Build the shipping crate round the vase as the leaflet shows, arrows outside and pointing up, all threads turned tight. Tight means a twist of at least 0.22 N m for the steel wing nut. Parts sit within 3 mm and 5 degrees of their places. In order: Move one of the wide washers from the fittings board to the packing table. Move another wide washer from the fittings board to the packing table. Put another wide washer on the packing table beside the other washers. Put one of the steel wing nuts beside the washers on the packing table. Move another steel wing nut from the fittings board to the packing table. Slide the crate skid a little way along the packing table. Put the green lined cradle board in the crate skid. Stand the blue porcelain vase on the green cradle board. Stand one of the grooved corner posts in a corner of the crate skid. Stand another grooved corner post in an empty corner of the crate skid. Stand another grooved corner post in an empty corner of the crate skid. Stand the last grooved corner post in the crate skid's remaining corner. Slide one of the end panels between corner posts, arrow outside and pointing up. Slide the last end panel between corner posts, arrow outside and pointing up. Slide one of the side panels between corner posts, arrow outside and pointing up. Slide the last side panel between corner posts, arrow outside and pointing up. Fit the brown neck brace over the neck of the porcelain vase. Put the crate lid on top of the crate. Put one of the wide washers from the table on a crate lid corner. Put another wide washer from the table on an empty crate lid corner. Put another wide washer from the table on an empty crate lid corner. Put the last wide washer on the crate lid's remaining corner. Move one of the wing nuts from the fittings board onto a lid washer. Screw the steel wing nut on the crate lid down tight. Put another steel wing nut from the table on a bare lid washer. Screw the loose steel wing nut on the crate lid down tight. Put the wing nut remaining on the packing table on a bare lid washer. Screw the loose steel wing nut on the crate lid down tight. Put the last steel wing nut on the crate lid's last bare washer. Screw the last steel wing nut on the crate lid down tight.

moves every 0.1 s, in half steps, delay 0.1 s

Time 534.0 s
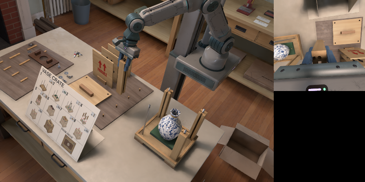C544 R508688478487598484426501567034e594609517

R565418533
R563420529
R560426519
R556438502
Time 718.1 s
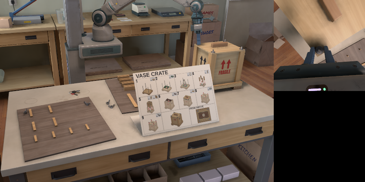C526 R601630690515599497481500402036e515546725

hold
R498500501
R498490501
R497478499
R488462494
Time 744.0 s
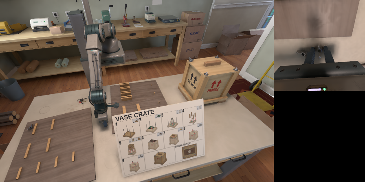C540 R447672371500600500521500402016e440555437

hold
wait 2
R500490500
R503474501
R512446504500502500500
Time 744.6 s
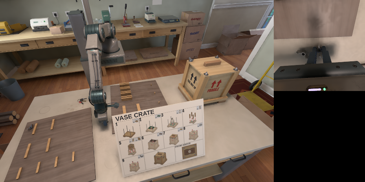C540 R447671371500600500521500402015e440553438

R526428507500504500500
R548420512500506500500
R566424518500508500500
R577430521500510500500
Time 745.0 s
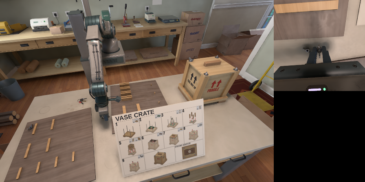C540 R454656373500600500518500402016e445540442

R582434522502512499500
R585434522502512499500
R588434523500512500500
R589434525500512500500
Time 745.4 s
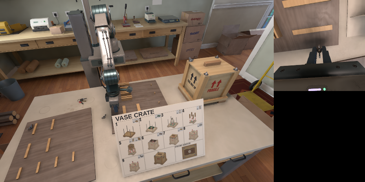C540 R471642377500600500510500401015e455531448

R590434524499512498500
R589434522499512498500
R589434525500512500500
R589434525500510500500
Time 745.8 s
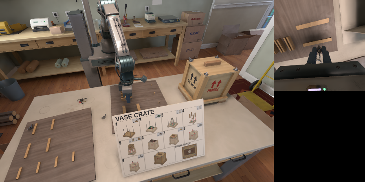C540 R490628382500600499501499400016e464524455

R589434525500510500500
R587434521500512500500
R585436522500512500500
R587438521500512500500
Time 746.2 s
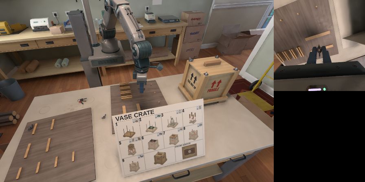C540 R508614387499600500493500400016e473522461

R588436523502512499500
R586436524502510499500
R579442521499510498500
R560456517499508498500
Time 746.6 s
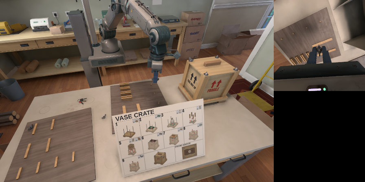C540 R525602391500600500486500401016e479523463

R537472510500506500500
R517488504
hold
hold
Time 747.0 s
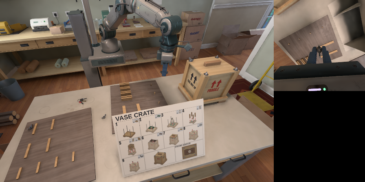C540 R534596393500600500481500402015e484525465

hold
B503500500
B511500500
B524500500
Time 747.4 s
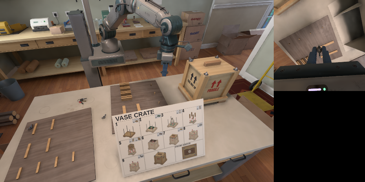C540 R534596393500600500481500402015e484525465

B537500500
B548500500
B556500500
B562500499
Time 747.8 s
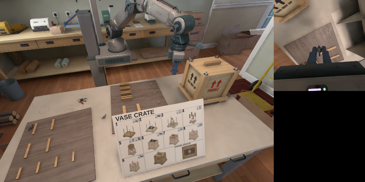C540 R550596397500600500481500402015e498525468

B565500499
B566500499
B565500499
B561500499
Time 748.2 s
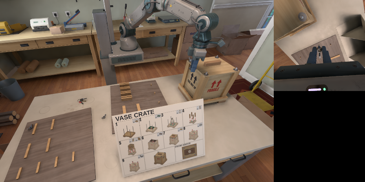C540 R577596402500600500481500402015e524525474

B553500500
R497498499 B544500500
B533500500
B521500500
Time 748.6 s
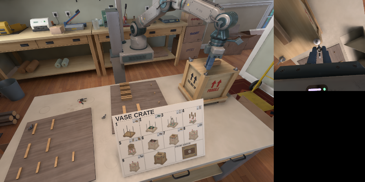C540 R599596407500600500481500402015e549525479

hold
hold
hold
hold
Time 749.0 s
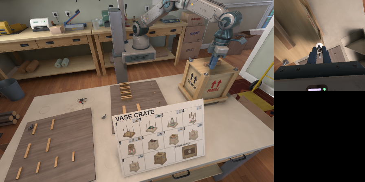C540 R601596407500600500481500402015e551525480

hold
hold
R498500501
R497508502
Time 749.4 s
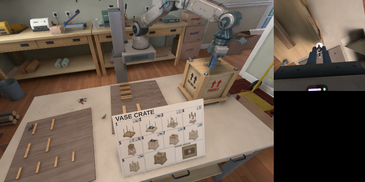C540 R601596407500600500481500402015e551525480

R490518504
R488526503
R488530503
R492526503
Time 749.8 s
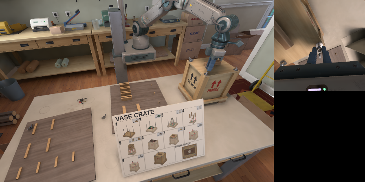C540 R599600408500600500481500402015e550524480

R497520499
R500514500
R500510500
hold
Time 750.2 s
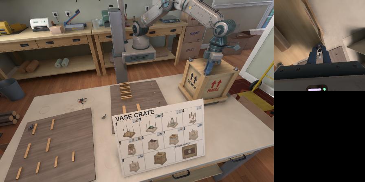C540 R598604408500600500481500402015e550524479

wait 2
R500502500
R500504500500500500533
R500504500
hold
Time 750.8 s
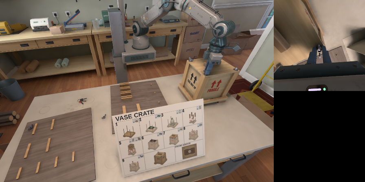C540 R598605408500600500481500402015e550524479

hold
hold
hold
hold
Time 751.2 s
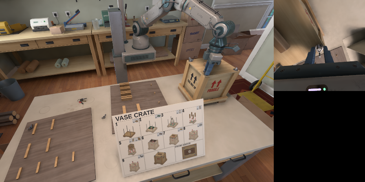C540 R598605408500600500481500402048e550524479

hold
hold
R501492502
R497486507
R481488522500496500500
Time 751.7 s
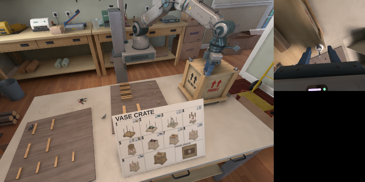C540 R598604408500600500481500402048e550524479

R466494540500492500500
R476498553500490500500
R501500554500490500500
R528502541500490500500
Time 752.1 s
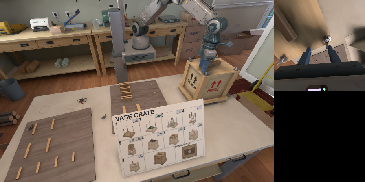C540 R594603417500600500486500401049e547515485

R544500522500490500500
R553500498500490500500
R547500478502490499500
R525502461502490499500
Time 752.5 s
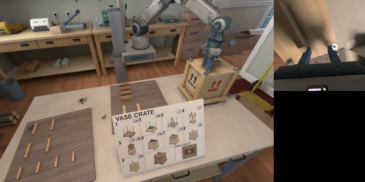C540 R602603419500600500493500400048e550516486

R493502450500490500500
R466502460500490500500
R450500477500490500500
R442500501500490500500
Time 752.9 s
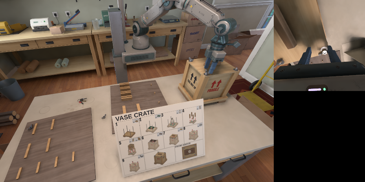C540 R601603412500600501501501400048e551522481

R442500520500492500500
R469500538498492501500
R505500549498490501500
R534500543501490502500
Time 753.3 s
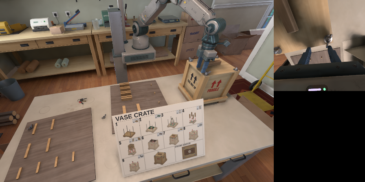C540 R593603418500600499508499400049e545513486

R547500522501490502500
R552500496500490500500
R549500476502490499500
R519500460502490499500
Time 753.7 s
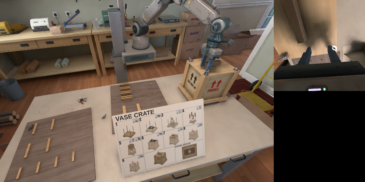C540 R601603419499600500514500401048e548516486

R488502451500490500500
R463502460499490498500
R448500478499490498500
R443500503500490500500
